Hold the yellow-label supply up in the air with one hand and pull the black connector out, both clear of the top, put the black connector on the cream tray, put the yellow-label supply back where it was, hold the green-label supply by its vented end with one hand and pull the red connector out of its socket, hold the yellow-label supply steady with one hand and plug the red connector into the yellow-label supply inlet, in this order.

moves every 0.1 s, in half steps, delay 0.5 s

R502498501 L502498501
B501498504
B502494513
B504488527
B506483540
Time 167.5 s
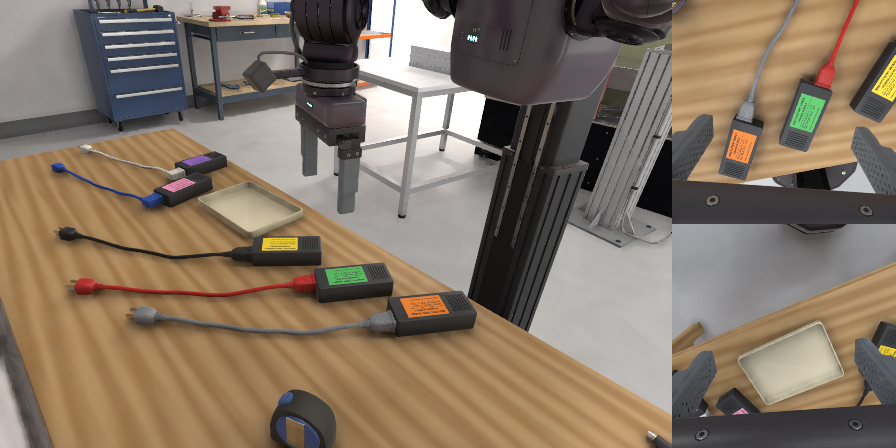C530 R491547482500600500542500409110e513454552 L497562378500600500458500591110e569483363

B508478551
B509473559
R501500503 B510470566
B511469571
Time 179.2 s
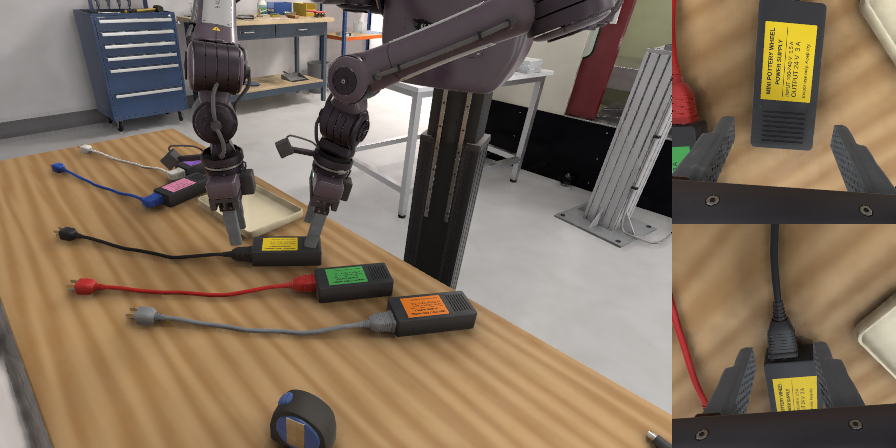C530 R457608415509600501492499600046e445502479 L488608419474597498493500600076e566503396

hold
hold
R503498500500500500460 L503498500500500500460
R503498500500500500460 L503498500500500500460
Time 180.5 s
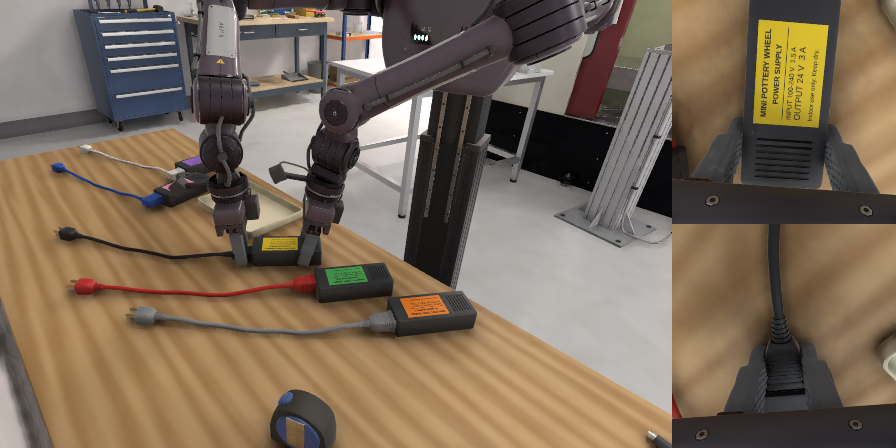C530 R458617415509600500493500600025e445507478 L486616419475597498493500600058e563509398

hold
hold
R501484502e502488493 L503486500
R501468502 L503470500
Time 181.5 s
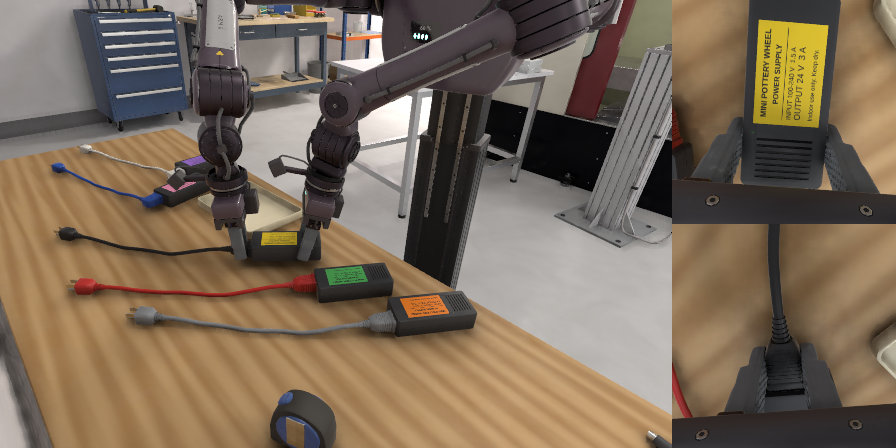C530 R458609415509600500493500600025e445503479 L486609419474597498493500600058e564505397

R484492502500504507500 L518494501
R478496501499504508500 L522500503499500496500
R477500503493504508500
R477500503490506507500
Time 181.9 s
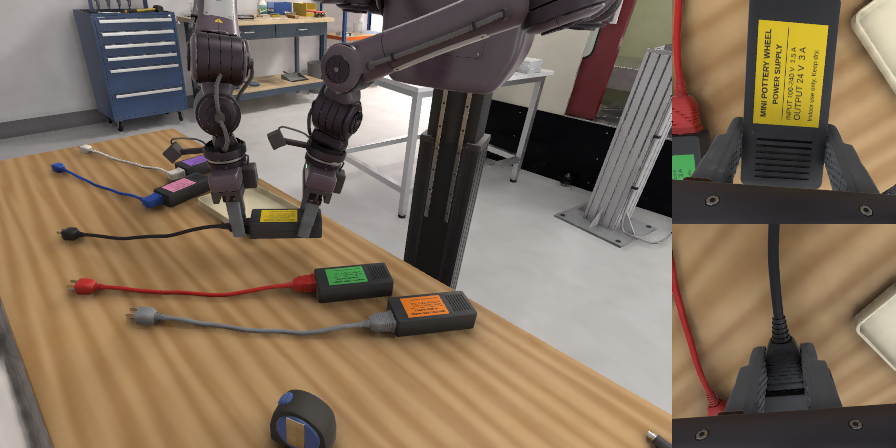C530 R458600415509600500493500600025e444497481 L486600419474597498493500600058e566499396

R477500500503502508500
R480500497513498507500
R480500497502502509500
R481500502488506507500
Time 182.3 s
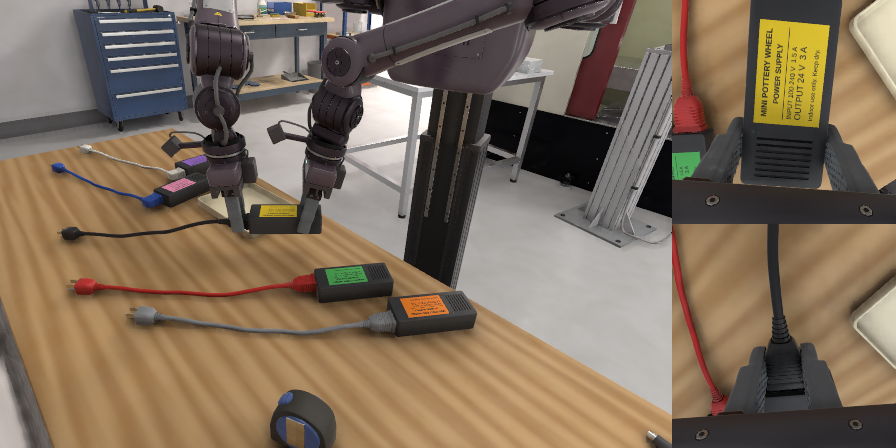C530 R458599415508600499494502600026e443497482 L486599419474597498493500600058e566498396

R478498504496504505500
R478498501510500507500
R479500499500502507500
R480500500488506507500
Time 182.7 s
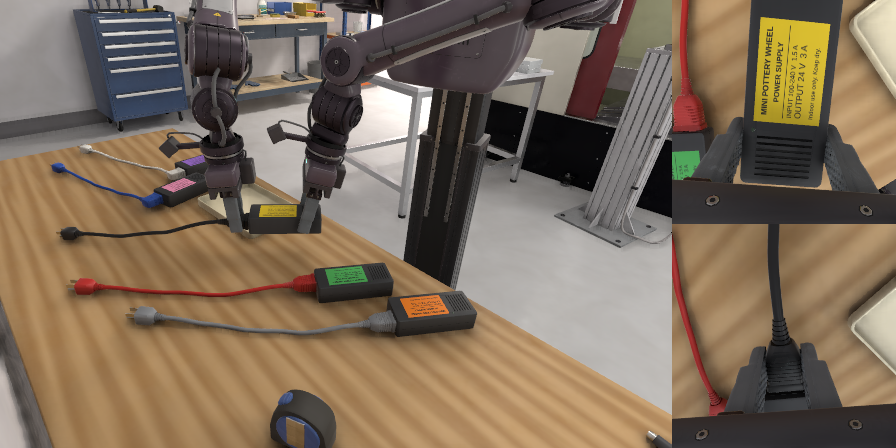C530 R457599414508600502493499600025e444497480 L486599419474597498492500600058e566498396

R480500503498504507500
R480498500510500507500
R480498497502502506500
R480500500488506507500
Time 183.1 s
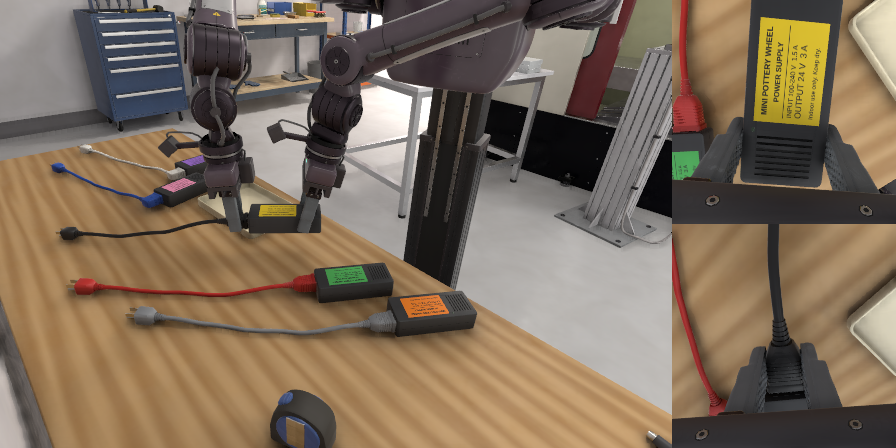C530 R457599414508600500494501600025e444497481 L486599419474597498493500600058e566498396

R480500503498504507500
R478498501510500507500
R482498499500502507500
R481500502486506505500
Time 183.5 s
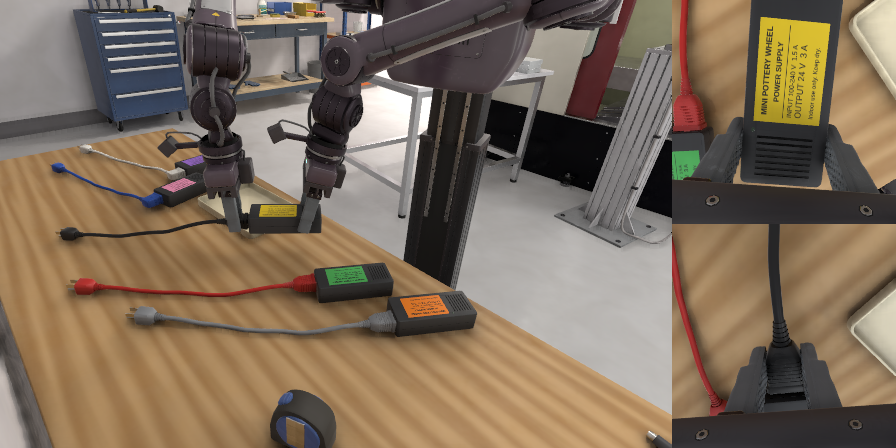C530 R456599414508600500494500600025e444497480 L486599419474597498493500600058e566498396

R480500503492504506500
R478498501503502508500
hold
R483500498503502508500
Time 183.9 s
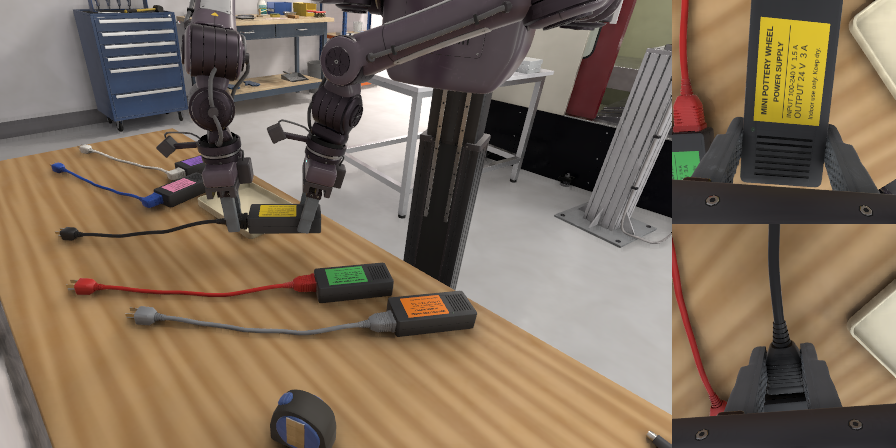C530 R456599414508600501494499600025e444497481 L486599419474597498493500600058e566498396

R482500499500502507500
hold
R481498502
R480498500505500506500
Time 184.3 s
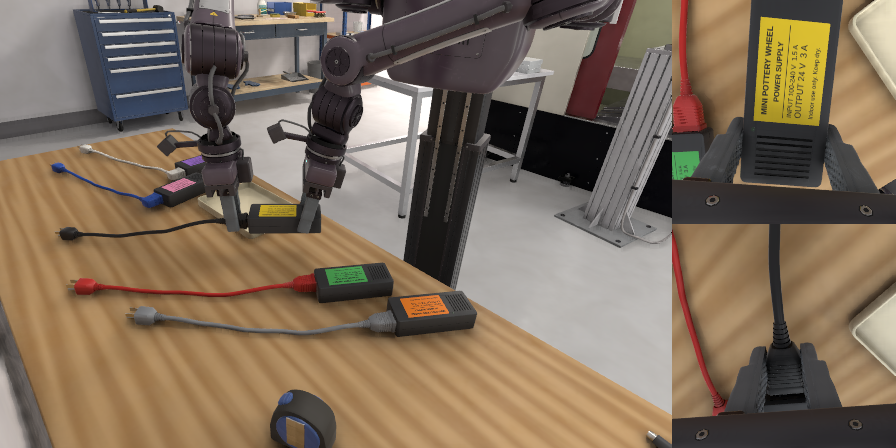C530 R456599415508600500494501600025e443497482 L486599419474597498493500600058e566498396

R480498497508500507500
R479500499495504506500 L520502503
R480500503485506507500
R485498504496502505500
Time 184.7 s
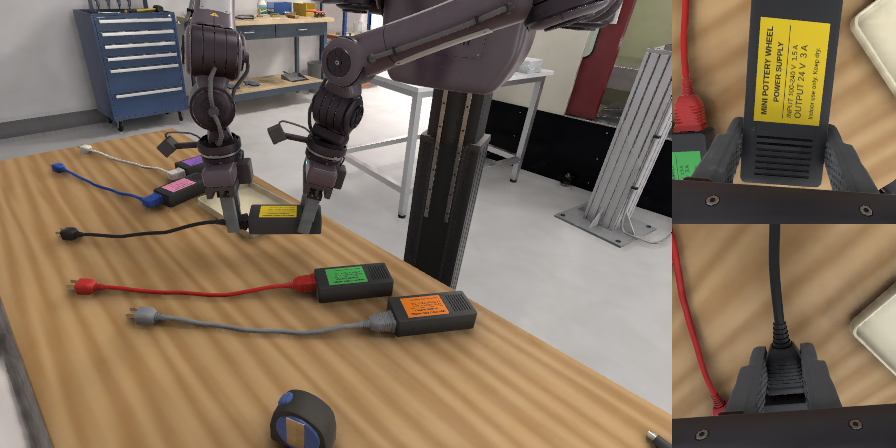C530 R456599415508600501494500600025e443497481 L486599419474597498493500600058e566498396

R500496500511498501500
R503498498503500500500
R504500502487502500500
R502498506492502499500
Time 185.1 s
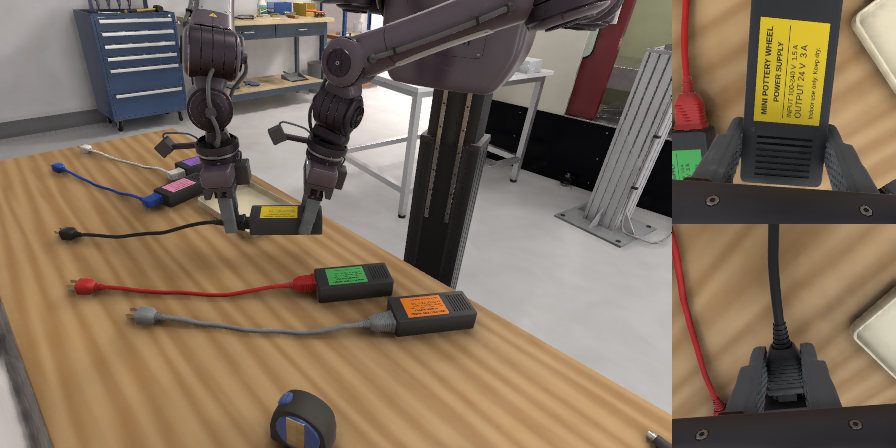C530 R453599414506600498495502600025e443497483 L488599419476597498493500600058e567498395

R500496503504500499500
hold
hold
R503498500501500502500
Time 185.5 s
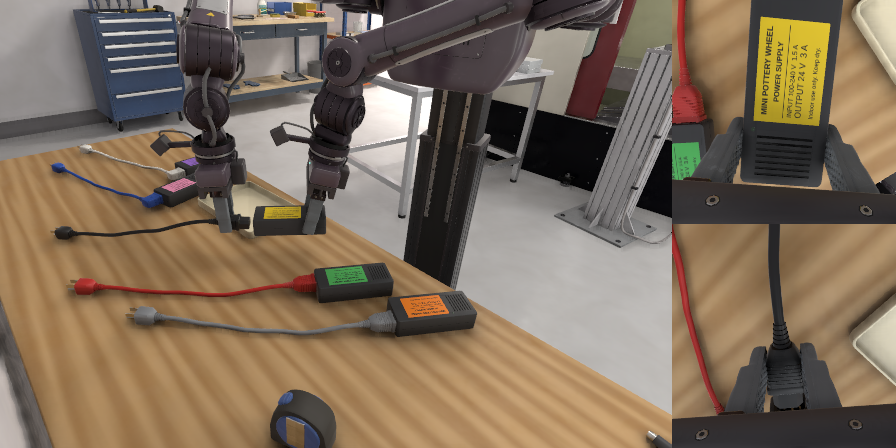C530 R453599414505600498495503600025e442497484 L489599419477597498493500600058e567498396

hold
hold
hold
R498498501
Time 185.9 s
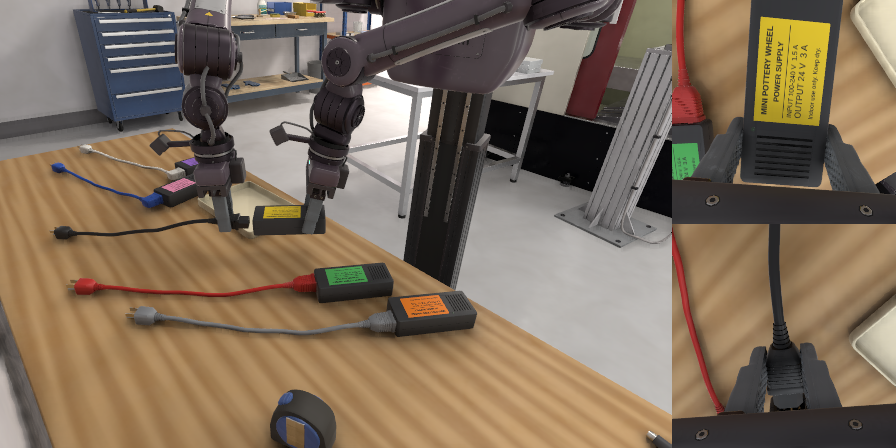C530 R452599414506600500495500600025e443497482 L488599419477597498493500600058e566498396

R493496500500498500500 L500496500
R483494501500496497500 L494496499500500503500
R475492504501496494500e504494495 L493496500501500504500
R481488522500494497500 L496496501
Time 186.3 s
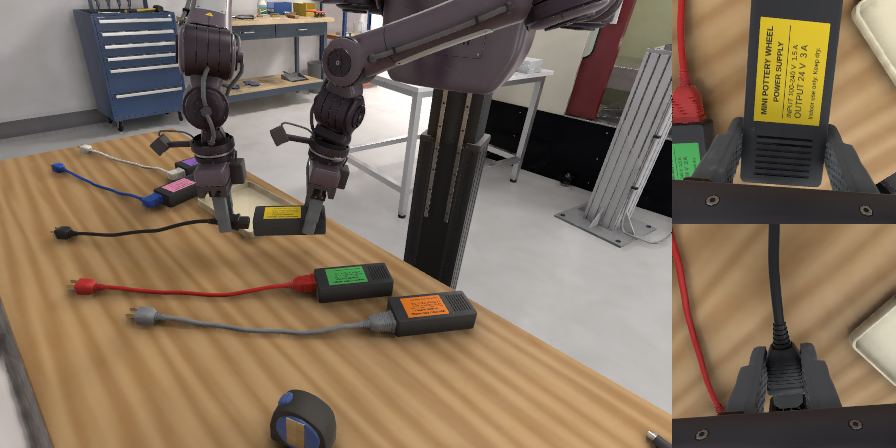C530 R452599414506600500495500600025e443497482 L488599419477597498493500600058e566498396

R491482545499490498500 L498496501500500503500
R510482578500484500500 L500494503
R527486603500480500500 Le495494504
R534498616500478500500
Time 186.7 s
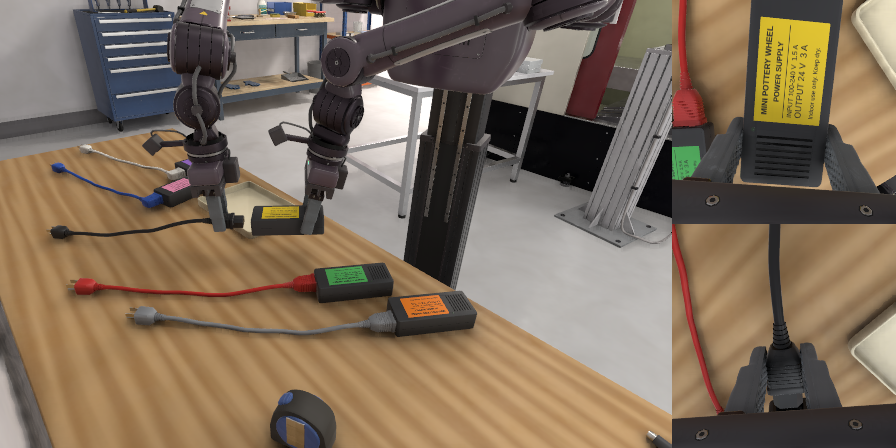C530 R448599415508600501493500600025e443497482 L487599419475597498493500600058e566499396

R532510620502478499500
R529522616502480499500
R524528603500482500500
R518524579501486502500 L502498499
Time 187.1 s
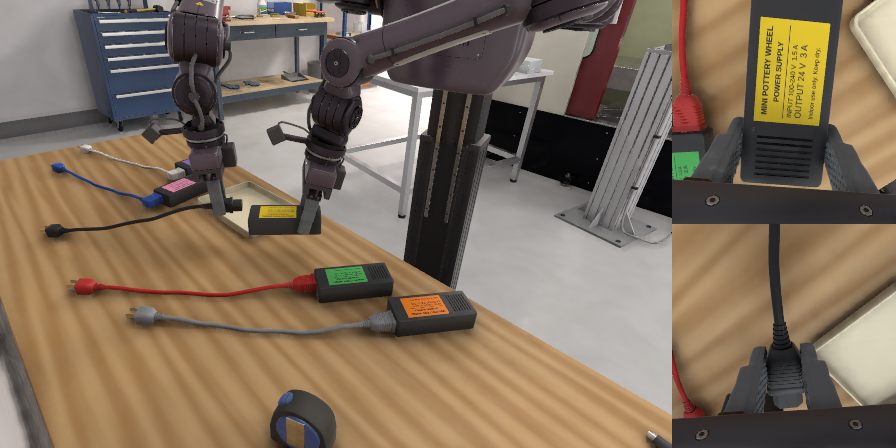C530 R450595433508600501479501598025e438494497 L486599419475597498493500600058e566498396

R512516551501490502500e501520540
R507508525e500520523
Re499510506
R501498502
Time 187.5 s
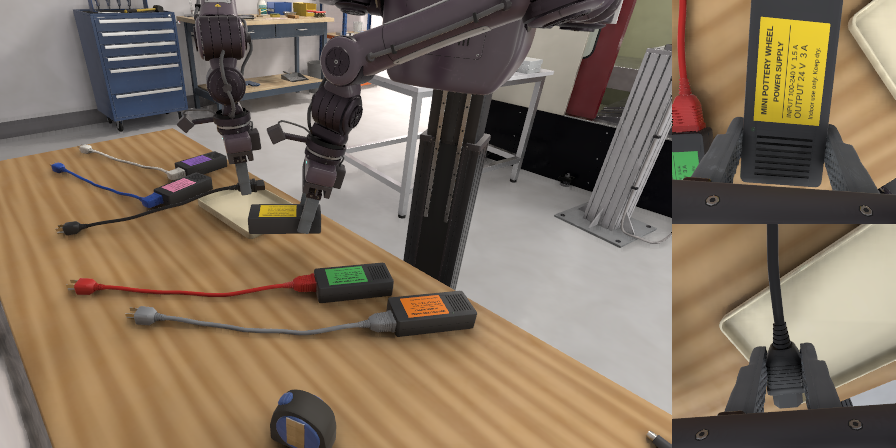C530 R455601457508600502465501594025e436497518 L486599419475597498493500600058e566498396

hold
R503498500500500500500
hold
hold
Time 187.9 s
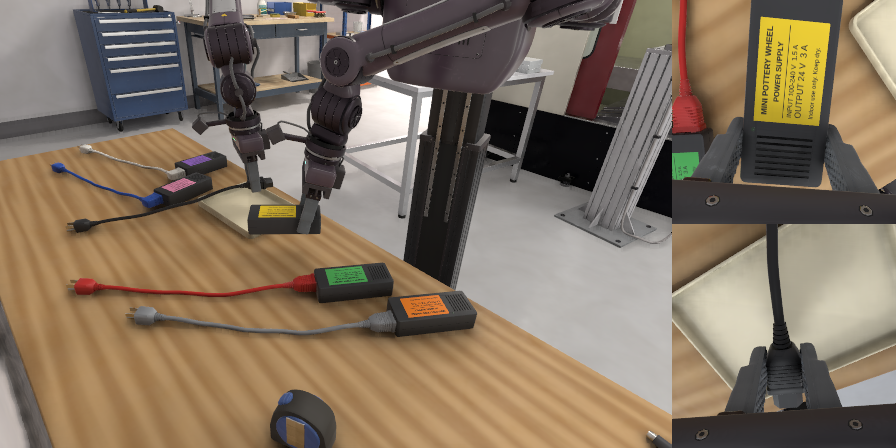C530 R456603462508600503462500593025e436501524 L486599419475597498493500600058e566498396

R503508500 L503504500
R501522502 L503514500
R501538502 L503528500
R504548502 L503536500
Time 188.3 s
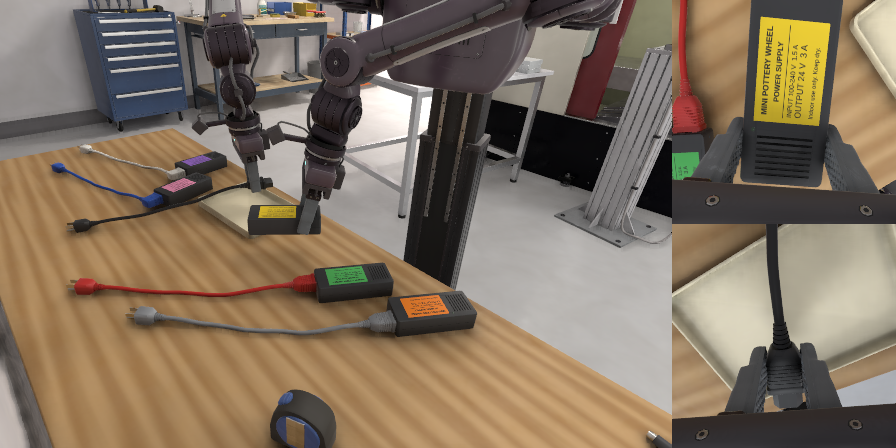C530 R456603462508600503462500593025e436501524 L486599419475597498493500600058e566498396

R504546502 L504538502
R503534500 L503534500
R503518500e501518494 L503520500
R504506502500500500521 L502508503
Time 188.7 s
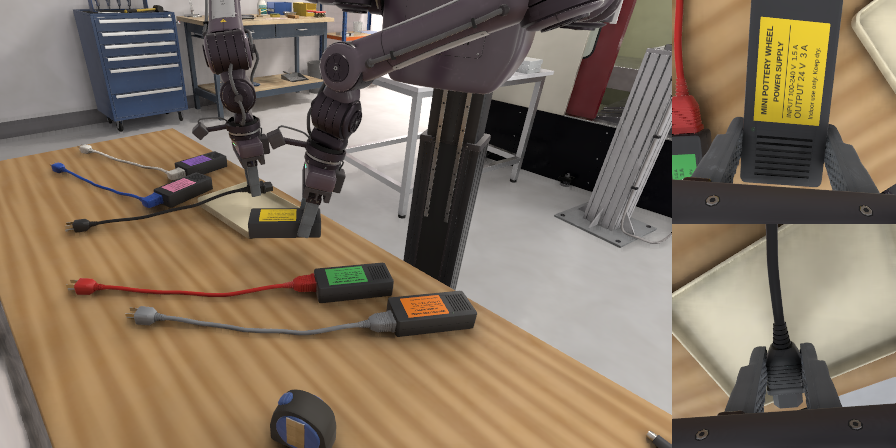C530 R456608462508600503462500592025e436502522 L486603419475597498493500600058e565500396

R502502503
hold
hold
hold
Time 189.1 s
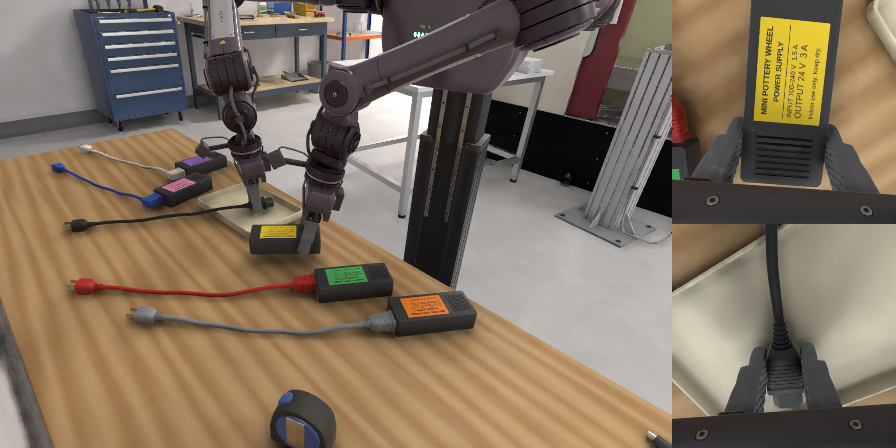C530 R456616462508600503462500592025e436506520 L486611419475597498493500600058e564505397

hold
hold
hold
L503496500
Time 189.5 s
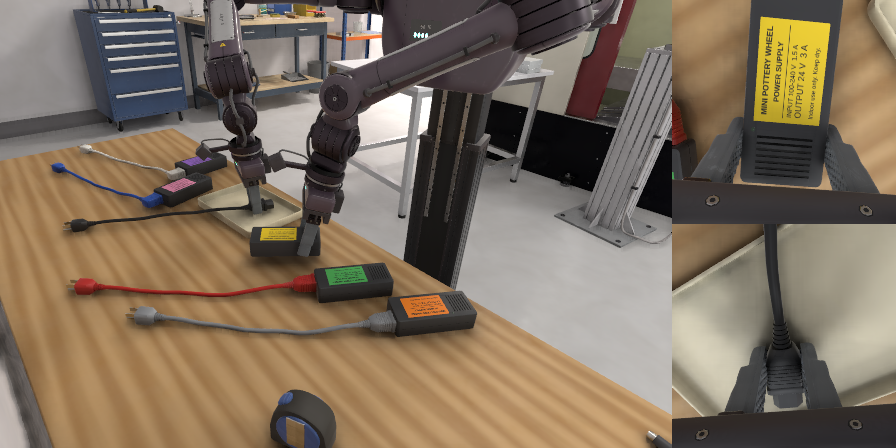C530 R456616462508600503462500593037e436506520 L486611419475597498493500600058e564506397

hold
R503496500
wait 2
R503498500
hold
R503496500 L503498500
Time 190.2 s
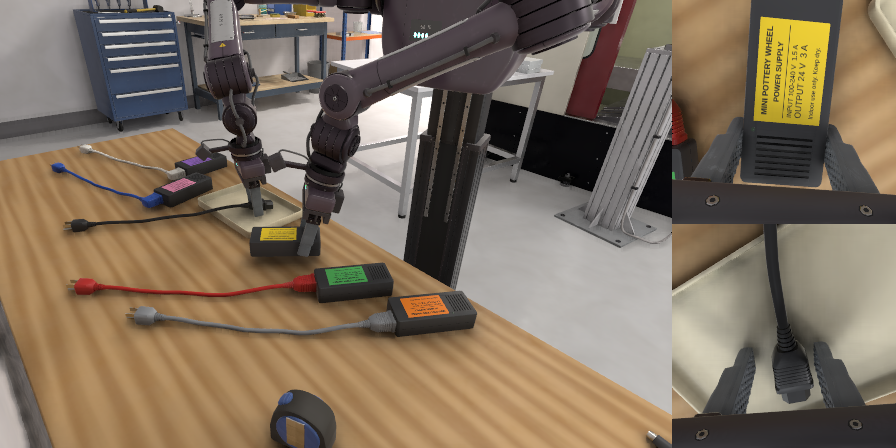C530 R456616462508600503462500593046e436506520 L486611419475597498493500600058e564506397

R500482500 L503504500
R499462498500500500510 L503512500
R501438494 L504520502
R505422484500502500500 L504522502
R519434455500504500500 L503514500500500503500
R534456426500506500500 L502504499500500503518
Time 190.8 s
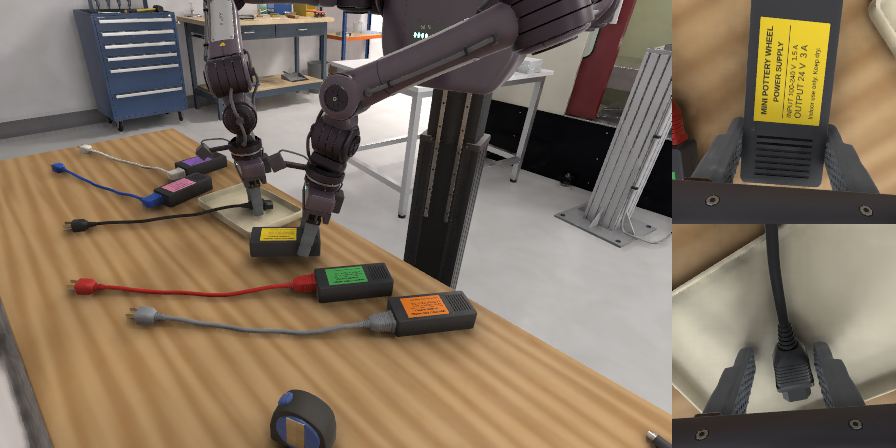C530 R456615462508600503462500592046e436506521 L486612419475597498493500600058e564506397

R543474409501506502500 L503500500500500500500
R543484411501506502500e509488397
R531490438500504500500e509492430 Le497496502
R515494471
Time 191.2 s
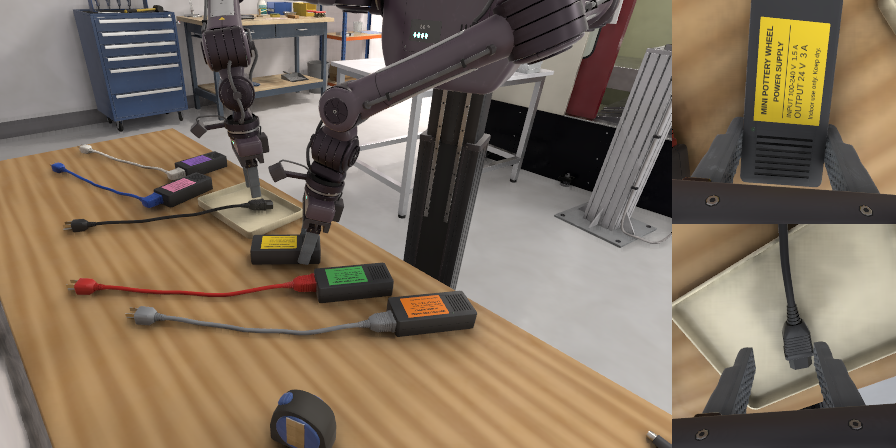C530 R457601457508600503464501593056e436502521 L486616419474597498493500600058e564509398

R507498492
hold
R503498500
hold
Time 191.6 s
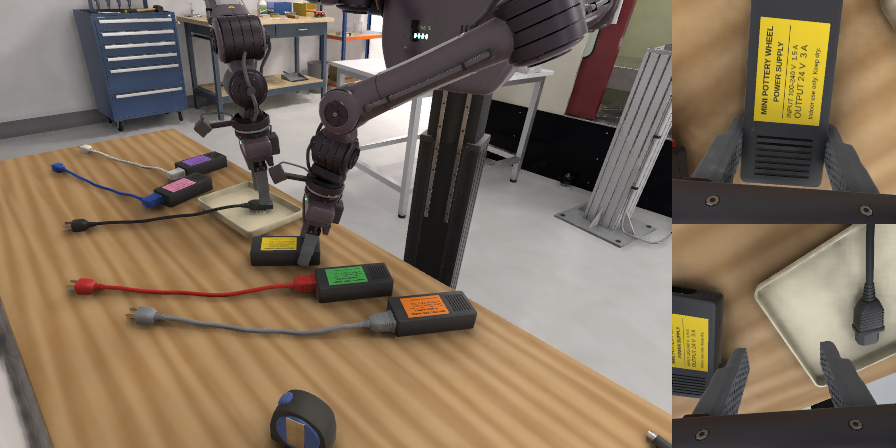C530 R465597439508600503467500595056e437500502 L486616419474597498493500600066e563509398

hold
hold
L503498500
hold
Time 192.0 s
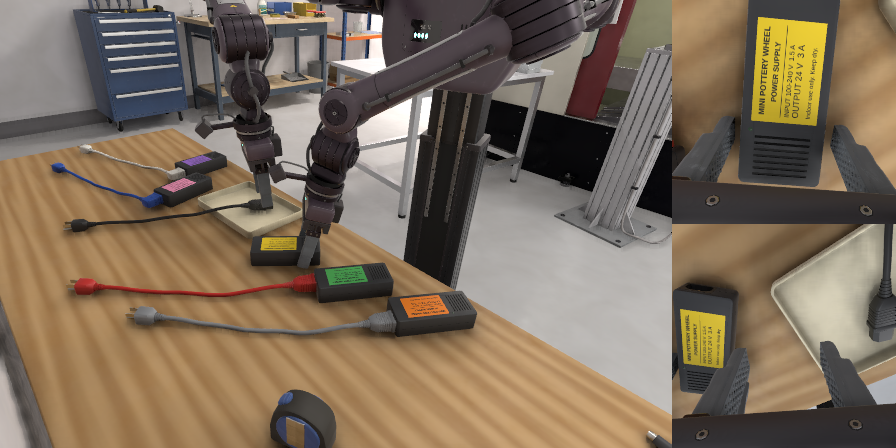C530 R466597438508600503468500595056e437500500 L486616419474597498493500600076e563509398

hold
R509496488500502500500 L506486501
R516496472500504500500 L511468501
R527494449500504500500 L522446499
R536492429500506500500 L535432493500498500500
R542492417500506500500 L554440478500496500500e551452471
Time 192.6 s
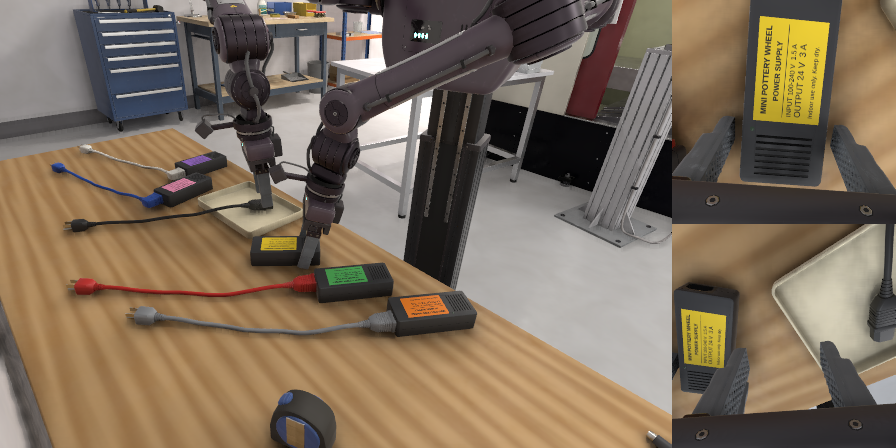C530 R466597438508600503468500595056e437500500 L486616419474597498493500600076e563509398

R544492413500506500500 L572456465500494500500e564456468
R544492413500506500500e548488412 L584468455500492500500
R542494414498508501500e554480416 L591478450500490500500
R542494414498508501500e562496420 L594482448500490500500
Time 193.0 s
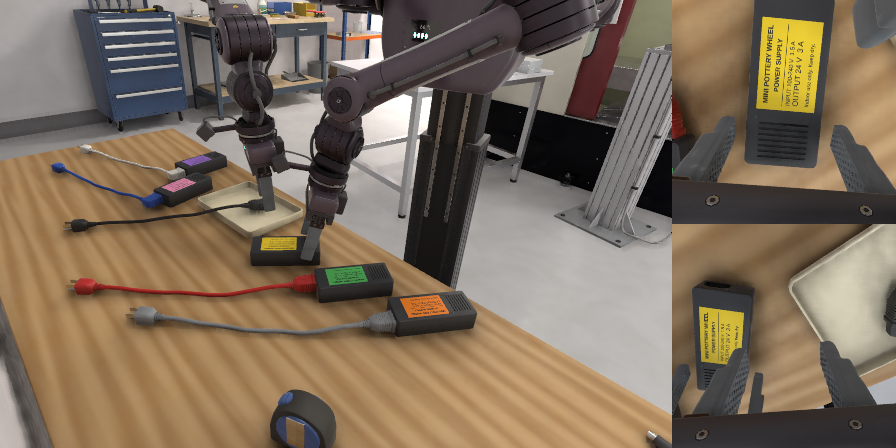C530 R470596427509600503471500596056e440501489 L490606419474597498492500600076e569502394

R540496418498506501500e561508428 L591480450500490500500
R533496432498504501500e558510440 L575484460502492499500
R525496450499504498500e547504456 L552486470
R513498477 L529494485499498498500
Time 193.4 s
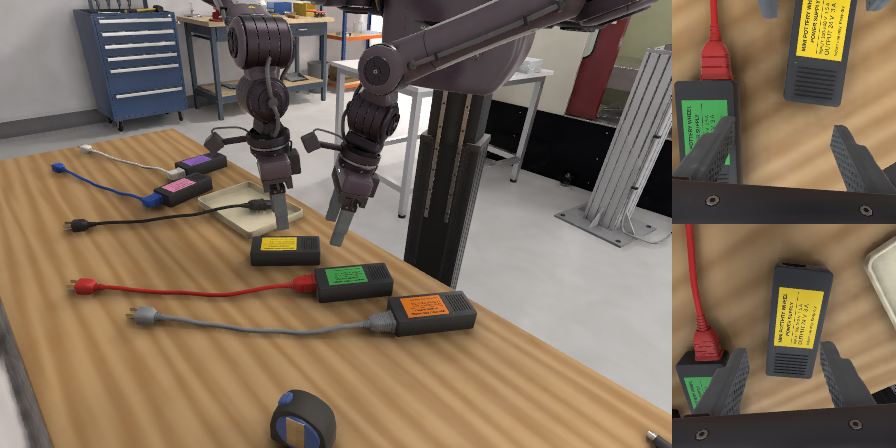C530 R479595410509600503475499597056e450499471 L505599410474596496487500599076e586494387

R502498493
R497500502498500501500
R498500504
L501498502
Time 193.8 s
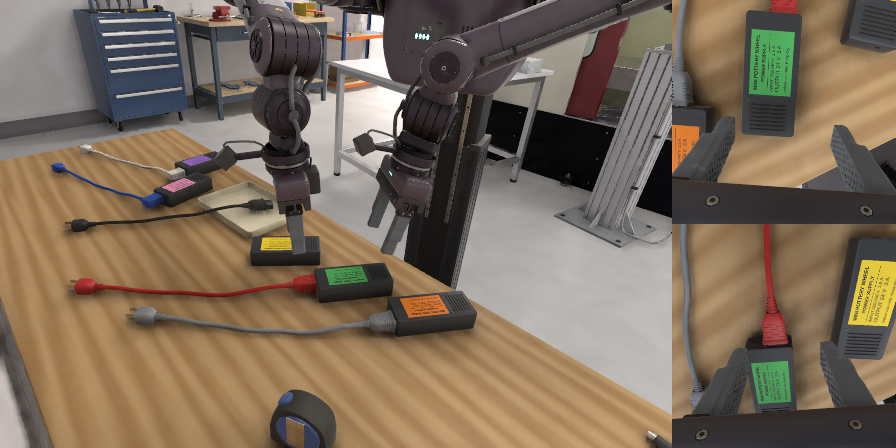C530 R487594392509600502480499598056e462499458 L524595399474596495481499598076e604491384

hold
hold
hold
R498498504 L498500504
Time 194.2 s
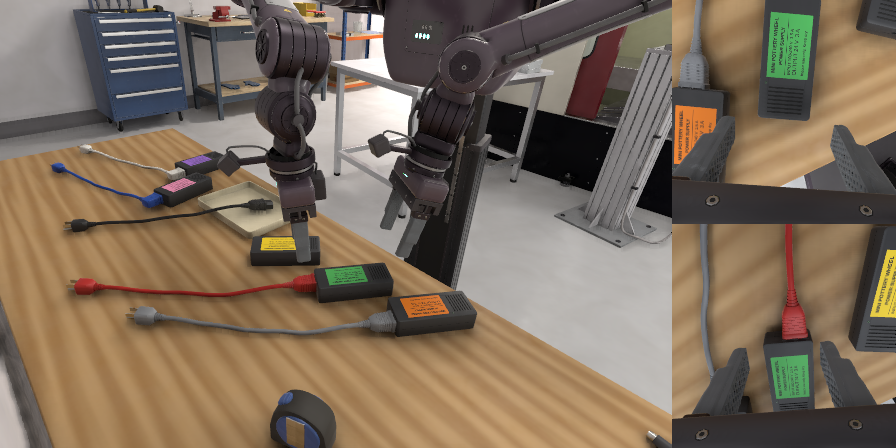C530 R487594391509600502480500598056e463499457 L525595399475597495480500598076e605490384

hold
hold
hold
R502512509500500500490 L497512502
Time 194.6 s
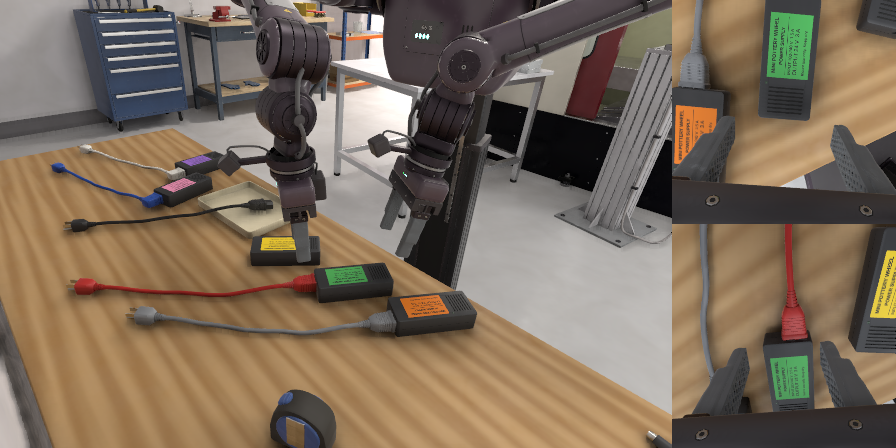C530 R488594391509600502480500598056e463499457 L525595399475597495480500598076e605490384

R503528513 L493528500
R502548516 L487546500
R504562515 L484560499
R506568511 L484564499
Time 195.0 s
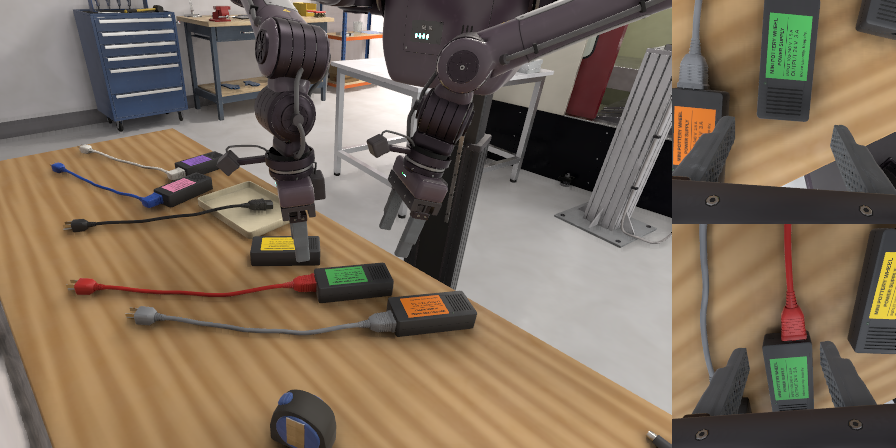C530 R487594391509600502480500598056e462499457 L525595399475597495480500598076e605490384

R505562506 L486558498
R505548504 L489544499e474526502
R505532504 L493532500
R502516503 L496518501
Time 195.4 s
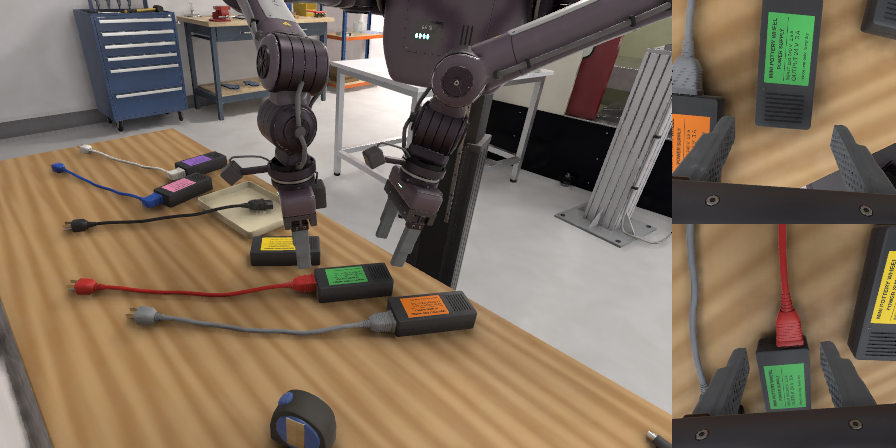C530 R488604393509600502480500598046e462505458 L522605399475597495480500598076e600497384

R501506502
R501500502
L501498502
R501498504500500500460 L501498502500498500460
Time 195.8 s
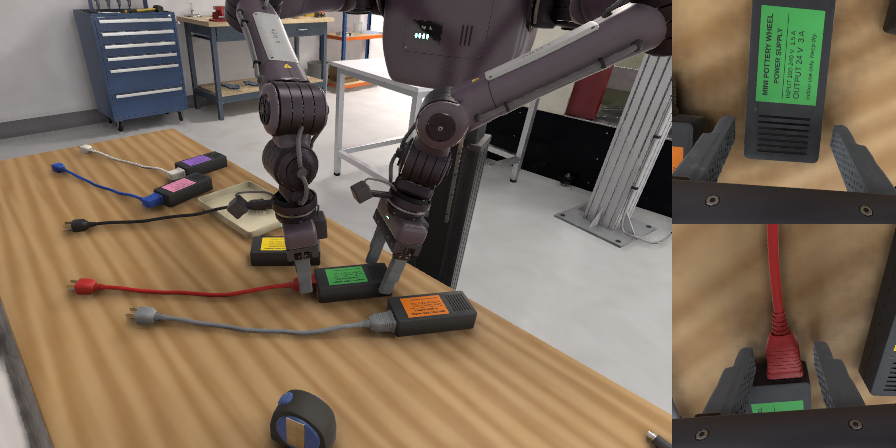C530 R489615394509600502480500598046e464511456 L520614398475597495480500598076e595503384

R501498502500500500460 L501500502500500500460
R501498502500500500460 L501500502500500500460
hold
R500498503500500500460 L501498502500500500460
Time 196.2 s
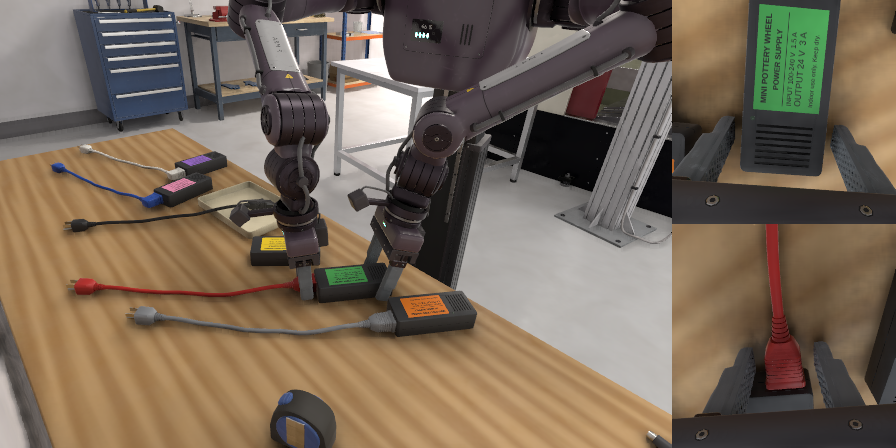C530 R489617394509600502480500598046e465512456 L519616398475597495480500598076e595504384

R500498503500500500472 L500498503500500500460
L500498503500500500490
L502498503500500500490
L502498503500500500490
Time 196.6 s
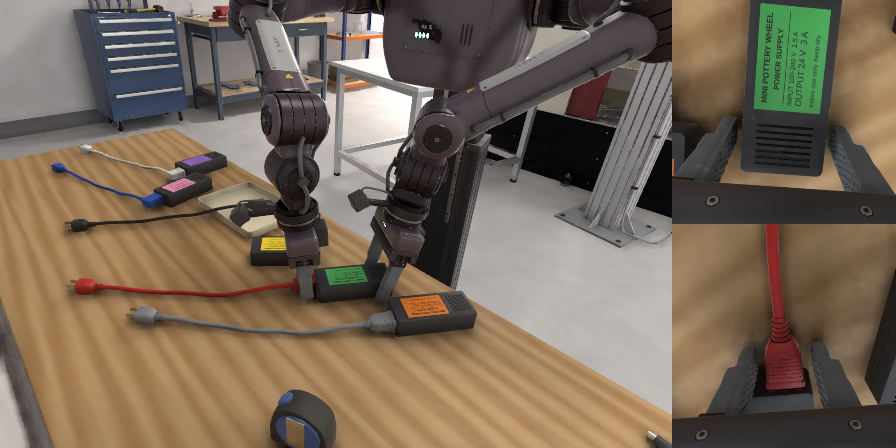C530 R489617394509600502480500598028e465512456 L519616398475597495479500598058e595504384

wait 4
L501498502
hold
hold
hold
R493498500500498503500 L507498502
R486498498498498504500 L511498504500500497500
R480498497498498507500 L516500505
R474500500496498508500 L520500507502502496500
R473500501493500508500 L522500509
R471500502490504507500
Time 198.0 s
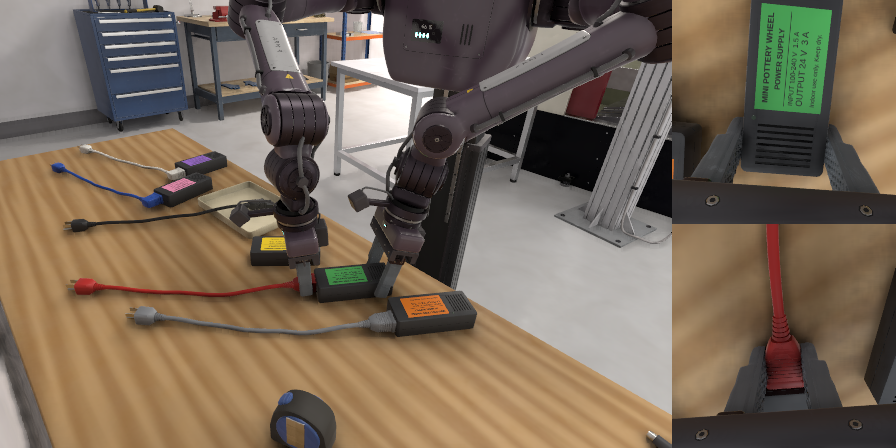C530 R489617394509600502480500598026e465512456 L519616398475597495479500598058e595504384

R472500499502502509500 L520502507
R472500496513500510500
R473500498502502509500
R473500501486506505500
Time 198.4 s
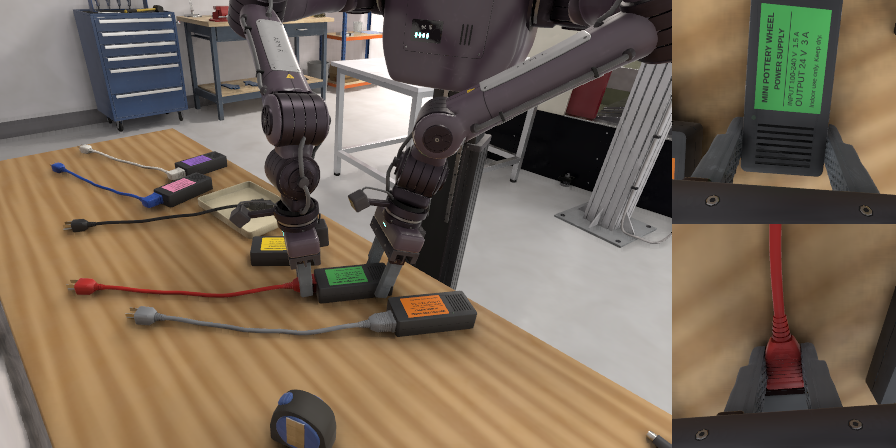C530 R489617393508600501477501597026e464512457 L519616398475597495479500598058e595504384

R471500502495502506500
R470500500510498510500
R473500498502502509500
R474498500486506505500
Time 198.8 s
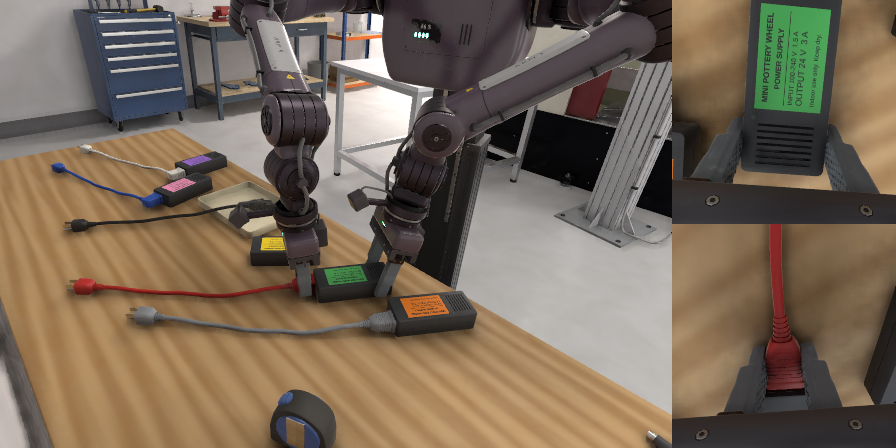C530 R488617393507600503476499597026e466512455 L519616398474597495479500598058e595504384

R474498502496504505500 L522502509501502494500
R473500501512500509500
R474500500500502507500
R474498500486506505500
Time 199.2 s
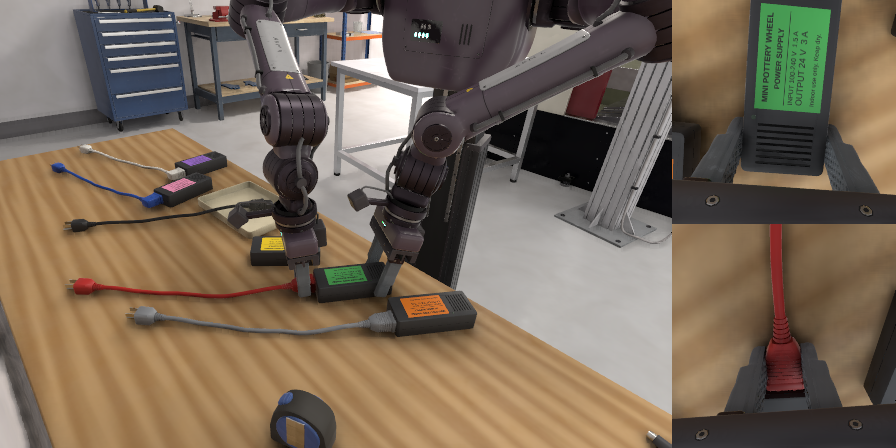C530 R488617393507600504475498597025e466512455 L519616398475597495479500598058e595504384

R473498501496502508500
R473498501510498510500
R474498500500502507500
R476498501486506505500
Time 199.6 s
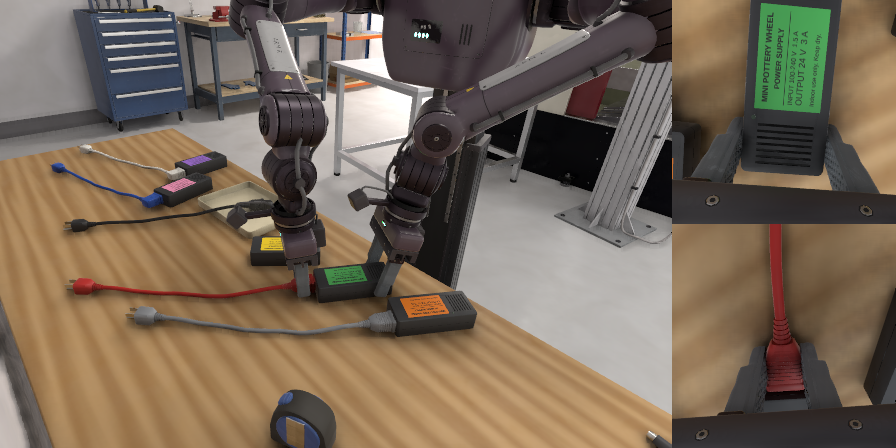C530 R488617393507600504476498597025e466512455 L519616398475597494478500598058e595504384

R473500501498504507500
R472500499512500509500
R473498498500502507500
R474498502486504505500
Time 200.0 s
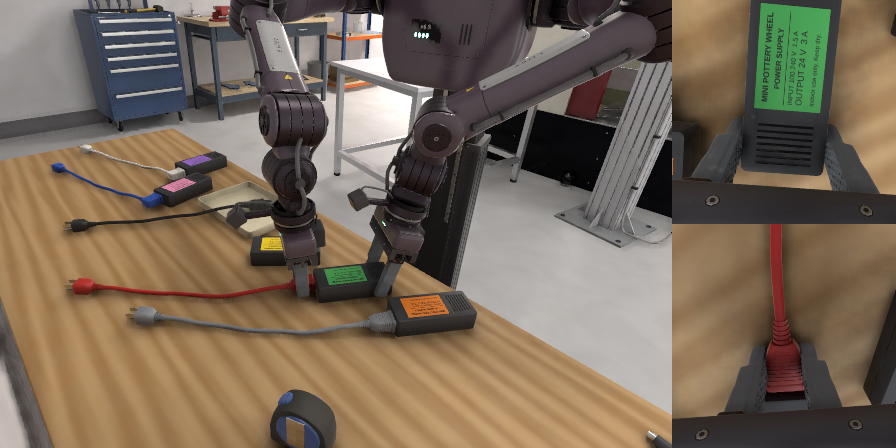C530 R487617393507600503476499597025e466512455 L519616398474597495479500598058e595504384

R474498502495502506500
R478498501510500507500
R500500500501500502500
R502500503487502500500
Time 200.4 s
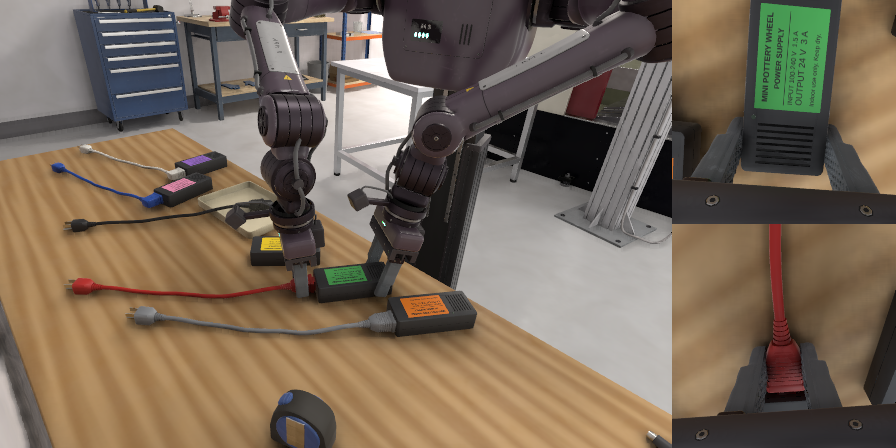C530 R487617393507600504476498597025e466512455 L519616398475597494478500598058e595504384

R499498506492502499500
R498496501504500499500
L501500502
hold
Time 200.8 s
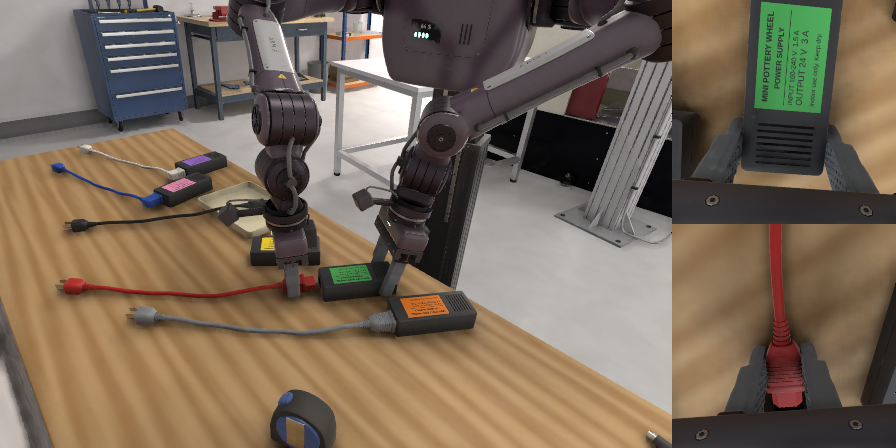C530 R484617393505600503477498597025e465512456 L522616399476597495480500598058e596504384

hold
hold
R498496504 L501500502502500499518
R496494501502500499500
